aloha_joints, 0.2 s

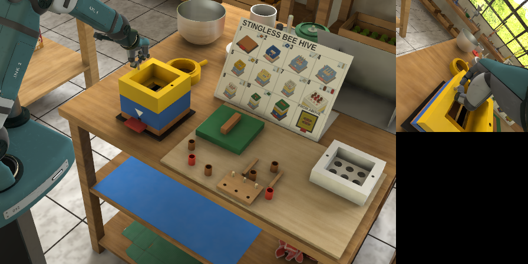R joints -92 33 99 9 0, 26 627 180, -1 4 -100, -3 100 4, 0, tips 18 36 106, 19 54 108, 7 45 65. Torso joints 708. Base. Camera 850 -429 1053, -37 66 -66, 86 52 4
[-1.601, 0.583, 1.725, 0.150, 0.007, 0.00, 0.018, 0.036, 0.106, 0.019, 0.054, 0.108, 0.007, 0.045, 0.065, 0.708, 0.000, 0.000, 0.000]

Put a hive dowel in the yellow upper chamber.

[-1.601, 0.593, 1.726, 0.139, 0.006, 0.00, 0.018, 0.038, 0.105, 0.019, 0.051, 0.106, 0.007, 0.045, 0.064, 0.708, 0.000, 0.000, 0.000]
